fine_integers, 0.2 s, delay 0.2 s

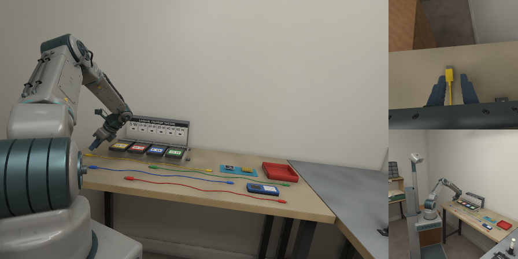R 523 433 47, -19 59 -79, 95 32 0, 25. Base. Camera -110 -335 401, 89 38 -25, 41 -91 9
52278,43333,4731,-14916,-20765,-5199,2500,0,0,0

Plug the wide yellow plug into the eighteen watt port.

50938,44618,1883,-14914,-20781,-5196,2500,2,0,0
